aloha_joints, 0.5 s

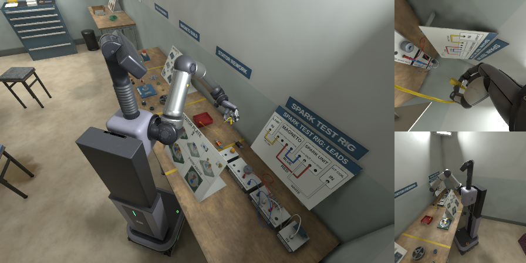R joints 150 1 -22 112 -57 -82 75, 282 -406 326, -86 -17 -48, 11 -98 14, 2, tips 16 28 90, 16 47 91, 6 38 52, -9 37 46. Torso joints 834. Base. Camera -432 -428 986, 66 19 -73, 30 -95 3
[2.612, 0.019, -0.387, 1.958, -0.988, -1.433, 1.309, 0.02, 0.016, 0.028, 0.090, 0.016, 0.047, 0.091, 0.006, 0.038, 0.052, -0.009, 0.037, 0.046, 0.834, 0.000, 0.000, 0.000]

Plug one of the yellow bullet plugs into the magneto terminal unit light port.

[2.729, -0.099, -0.337, 1.811, -0.958, -1.653, 1.110, 0.00, 0.017, 0.041, 0.083, 0.019, 0.034, 0.083, 0.006, 0.038, 0.052, -0.009, 0.037, 0.046, 0.834, 0.000, 0.000, 0.000]
